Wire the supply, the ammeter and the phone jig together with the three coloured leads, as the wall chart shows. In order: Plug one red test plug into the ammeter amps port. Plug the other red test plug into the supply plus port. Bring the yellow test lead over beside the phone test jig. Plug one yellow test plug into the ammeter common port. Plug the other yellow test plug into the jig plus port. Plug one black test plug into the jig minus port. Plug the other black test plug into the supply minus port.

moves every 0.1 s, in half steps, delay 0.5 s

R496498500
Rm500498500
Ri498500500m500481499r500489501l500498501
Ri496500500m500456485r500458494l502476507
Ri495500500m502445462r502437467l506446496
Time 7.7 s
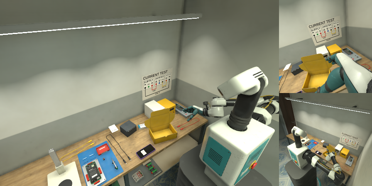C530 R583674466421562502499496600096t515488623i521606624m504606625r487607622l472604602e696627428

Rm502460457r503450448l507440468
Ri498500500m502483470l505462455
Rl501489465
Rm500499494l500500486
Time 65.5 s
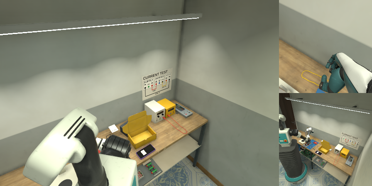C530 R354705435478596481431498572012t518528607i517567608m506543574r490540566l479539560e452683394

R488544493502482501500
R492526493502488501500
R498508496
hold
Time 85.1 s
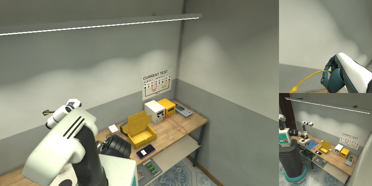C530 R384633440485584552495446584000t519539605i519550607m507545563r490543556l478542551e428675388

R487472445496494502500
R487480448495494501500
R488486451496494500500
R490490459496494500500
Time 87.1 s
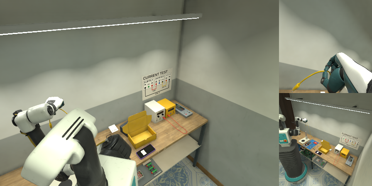C530 R375613410478586547485450585000t519539605i519550607m507545563r490543556l478542551e399660354

B498498498
B493494495
B486489491
R511496502 B480485486
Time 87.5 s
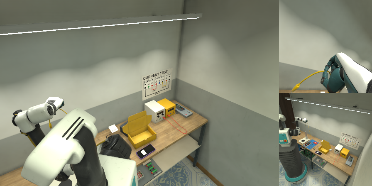C530 R375613411478586547485450585000t519539605i519550607m507545563r490543556l478542551e399660354

B475481482
B470477479
B466473476
B463471474
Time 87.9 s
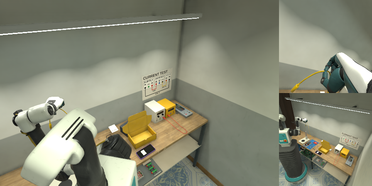C530 R376613411479586547486450585000t519539605i519550607m507545563r490543556l478542551e401660355

B460470472
B458469471
B457468470
B457467470
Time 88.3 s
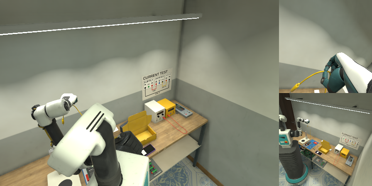C530 R397613422481586548491450586000t519539605i519550607m507545563r490543556l478542551e420660366

B459468470
B461470472
B464473475
B467475478
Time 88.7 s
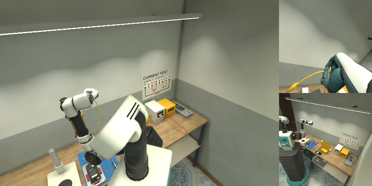C530 R426613436485586549498450586000t519539605i519550607m507545563r490543556l478542551e444660378

B472478480
B478483484
B483487488
B489492492
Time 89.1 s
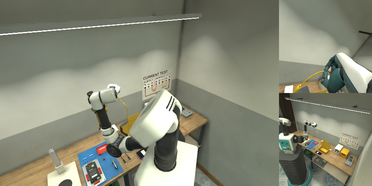C530 R456613447489586550505450586000t519539605i519550607m507545563r490543556l478542551e469660387

B495496496
B499496497
B499492496
B496485492
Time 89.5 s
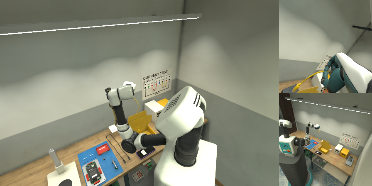C530 R477613452492586551509450586000t519539605i519550607m507545563r490543556l478542551e484660392

B494478488
B492472484
B490466480
B489461478
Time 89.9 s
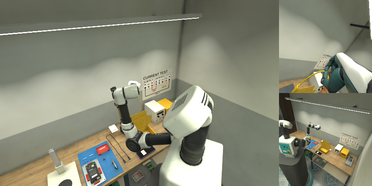C530 R481613453493586551510450586000t519539605i519550607m507545563r490543556l478542551e488660394

B488457475
B487455474
B486453472
B486452472
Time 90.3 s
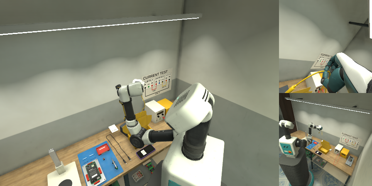C530 R493613463495586551514450585000t519539605i519550607m507545563r490543556l478542551e499660404

B486451471
B486451472
B486454473
B487457475
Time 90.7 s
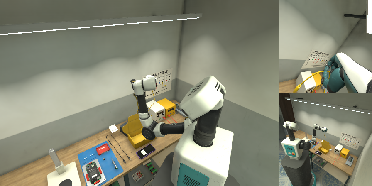C530 R516613479498586551520450584000t519539605i519550607m507545563r490543556l478542551e519660420

B489460477
B490464480
B492471483
B493477486
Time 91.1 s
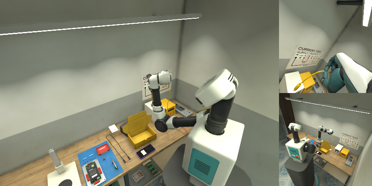C530 R544613494502586551526450582000t519539605i519550607m507545563r490543556l478542551e541660434

B495483490
B497489494
hold
hold
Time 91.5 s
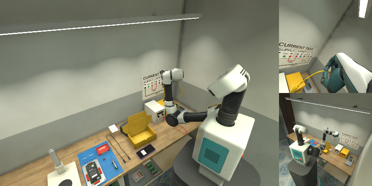C530 R566613504506586551532450581000t519539605i519550607m507545563r490543556l478542551e558660444

hold
hold
hold
hold
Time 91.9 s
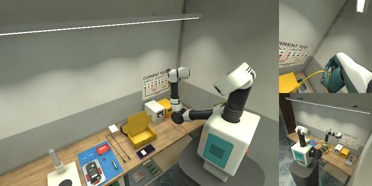C530 R575613508507586551534450580000t519539605i519550607m507545563r490543556l478542551e564660447

hold
hold
hold
hold
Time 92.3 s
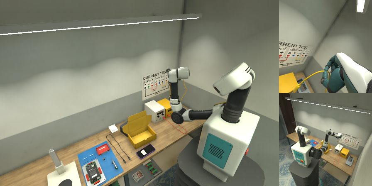C530 R574613508507586551533450580000t519539605i519550607m507545563r490543556l478542551e565660447

hold
hold
hold
hold
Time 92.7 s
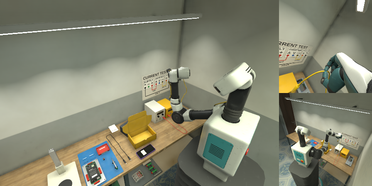C530 R575613508507586551534450580000t519539605i519550607m507545563r490543556l478542551e564660447

R499498495500498500500
R497500493502496501500
R492502490501490503500
R487504487500486504500
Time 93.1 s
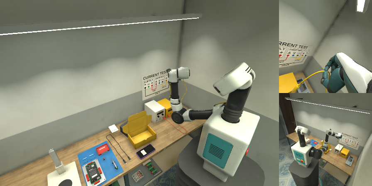C530 R575613508507586551534450580000t519539605i519550607m507545563r490543556l478542551e565660447

R483508485500482504500
R483512482500480504500
R479514480501478505500
R476514481501476505500
R471516478500470507500
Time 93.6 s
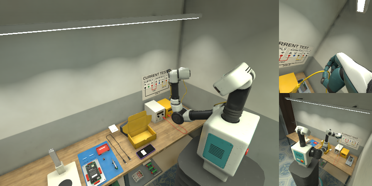C530 R574614507504586551531450581000t519539605i519550607m507545563r490543556l478542551e564661446

R471518475500466507500
R466522472500464507500
R461526472499460509500
R456530469498460508500
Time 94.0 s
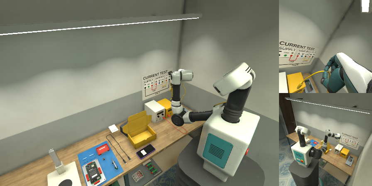C530 R570617504494586551521451585000t519539605i519550607m507545563r490543556l478542551e564664442

R455534466496460507500
R455544466493462503500
R460550469490464501500
R471556478489468498500
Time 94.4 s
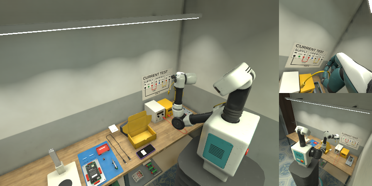C530 R563622500478585548503451587000t519539605i519550607m507545563r490543556l478542551e564668438

R482558484489472498500
R492562490490478497500
R498564492490484497500
R505570496490492494500
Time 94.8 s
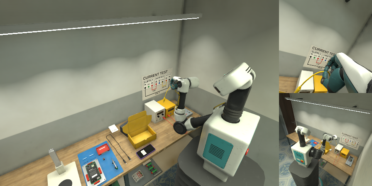C530 R553630494464585537481454587000t519539605i519550607m507545563r490543556l478542551e568675433

R513572501491500492500
R527578509492506490500t501518489
R539580517494512491500
R553582525495518492500
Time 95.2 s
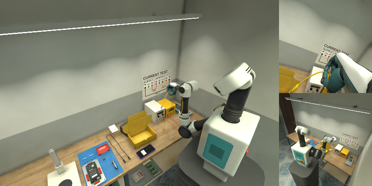C530 R550643491460588524465461585000t519539605i519550607m507545563r490543556l478542551e582685433

R561580530495522492500
R568576534498528492500
R571576536500532493500
R570576538503532495500
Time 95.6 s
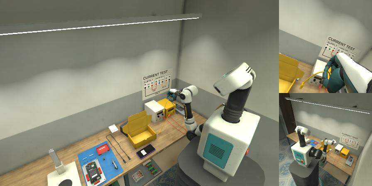C530 R554658492465592519463468587000t519539605i519550607m507545563r490543556l478542551e599693431

R574576540503532495500
R575576539502528497500
R575576539501524498500
R574578540499520502500
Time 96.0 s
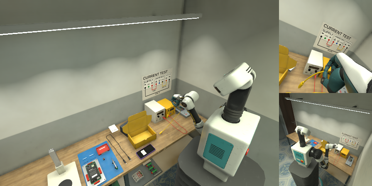C530 R567674499473594521477473593000t519539605i519550607m507545563r490543556l478542551e625697429

R574578540498516503500
R574580540496514502500
R572582539495512504500
R569582540492512505500
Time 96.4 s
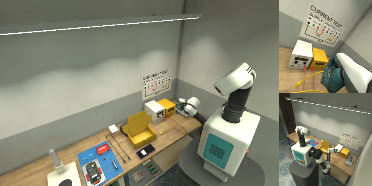C530 R582690507481594527495472596000t519539605i519550607m507545563r490543556l478542551e651691429

R569582540490510505500
R569580540490506505500
R569578537489504507500
R562572533489504507500
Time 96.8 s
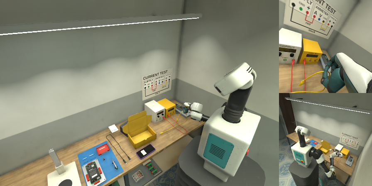C530 R597706516482595527506474596000t519539605i519550607m507545563r490543556l478542551e671676433

R556566532487504506500
R551560528488504504500
R545554525489504503500
R539546521489506503500
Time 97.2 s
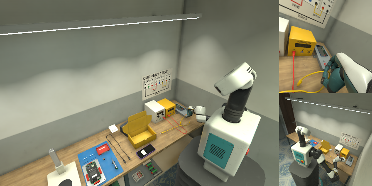C530 R611723524479596521512481597000t519539605i519550607m507545563r490543556l478542551e677668435

R534540518489506503500
R527530517490506501500
R522524511493504500500
R515516509496504500500
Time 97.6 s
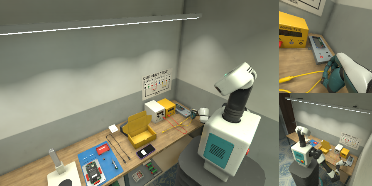C530 R623737530476596513515490598000t519539605i519550607m507545563r490543556l478542551e675670436

R511512505496504500500
R505504503
hold
hold
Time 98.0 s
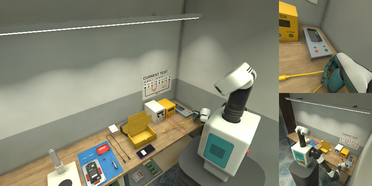C530 R629745533475596507519498598000t519539605i519550607m507545563r490543556l478542551e671673437

hold
hold
hold
R497496501
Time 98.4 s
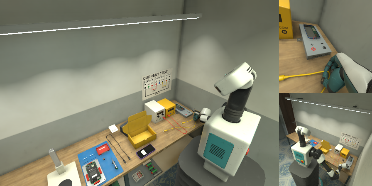C530 R631748534474597505521500598000t519539605i519550607m507545563r490543556l478542551e670674437

hold
hold
hold
hold
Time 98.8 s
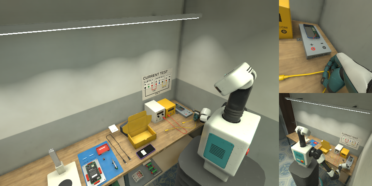C530 R631747534474597505521500598000t519539605i519550607m507545563r490543556l478542551e670674437

Rt501517489i504484488
Rt500510494i502492493m500500502r500499502l500499501
Rt499498499i499506499m500499507r500498506l501498506
Rt498490501i498515501m500497508r500497507l501498505
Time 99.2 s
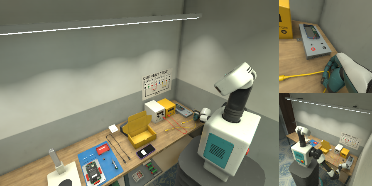C530 R631747535475597505521500598000t519539605i519550607m507545563r490543556l478542551e670674438

R498496499t499488502i498515501m499499508r500499507l500499503
Rt499489502i498512501l500500502
Rt500496500i500504500m500501503r500500502
Ri500500501r500500501l500500502
Rt500501500i500498500r500500501l500500502
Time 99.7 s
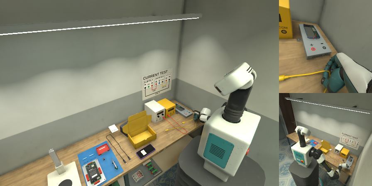C530 R631747535475597505521500598000t518536605i519557606m507543569r490541561l479539556e670674438

hold
hold
hold
R497496498
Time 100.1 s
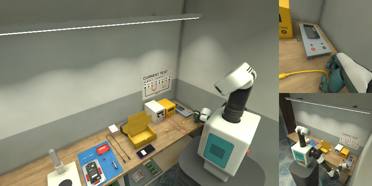C530 R631747535475597505521500598013t517527606i517567608m506543574r490540565l478539558e670674438

R496494491
R495490485
R495478481
R494466482
R490460482500496500500
R482464484501492503500
R466474486500484507500
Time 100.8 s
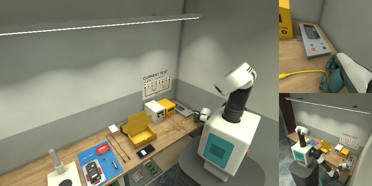C530 R631747534474597505521500598012t517528606i517566608m506543574r490540566l478539559e670674437

R454484486501478510500
R443488486500472512500
R439490484500470512500
R446490486500472512500
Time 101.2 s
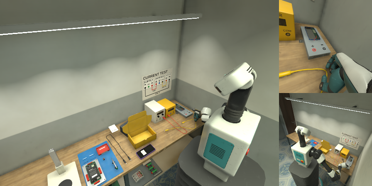C530 R630742531475597506520500598012t517528606i517566608m506543574r490540566l478539559e676668438

R456492487501478510500
R470492491500486507500
R481494493500492504500
hold
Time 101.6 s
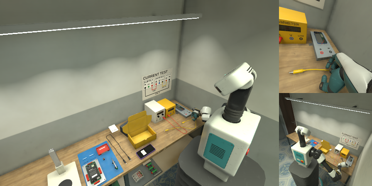C530 R620738528467595501504500600012t517528606i517566608m506543574r490540566l478539559e677666439

R496496500500498500500
hold
hold
R499498497
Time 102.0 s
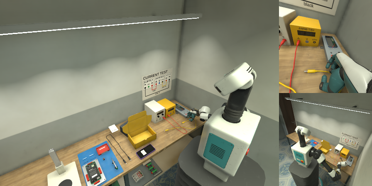C530 R613737526462592497490500600012t517528606i517566608m506543574r490540566l478539559e676667439

R495502497
R489506498500498500500
R479516499500496500500
R469526500500494500500
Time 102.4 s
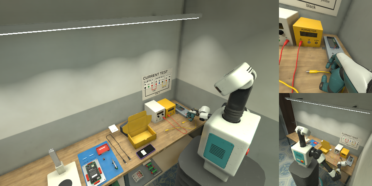C530 R612737526462592496489500599012t517528606i517566608m506543574r490540566l478539559e676667439

R462536500500494500500
R461536499500494500500
R469534497
R479528496
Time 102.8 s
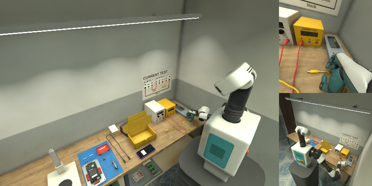C530 R610739526461592495488500599012t517528606i517566608m506543574r490540566l478539559e674670438

R490518497500500500500
R497510498
hold
hold
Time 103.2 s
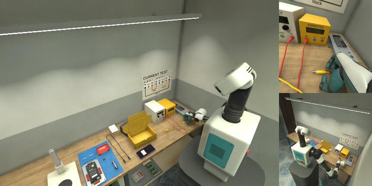C530 R603746526462592494484500599012t517528606i517566608m506543574r490540566l478539559e664680436

R498500499
hold
hold
Rt500504500i500495500
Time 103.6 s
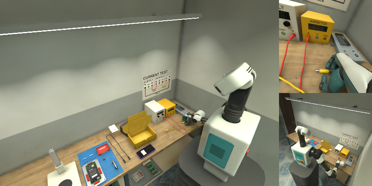C530 R602749525461592494484500599012t517527606i517566608m506543574r490540566l478539559e661682435

hold
Ri501495500
Rt500503500i501495500
Ri501495500
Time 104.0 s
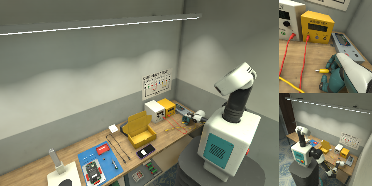C530 R602749525462592494484500599012t517527606i517566608m506543574r490540566l478539559e661682435

Rt499503500i500495500
Rt499503500i500495500
Rt500502499i500497499
Rt501509495i502491494m500500498r500500497l501500498
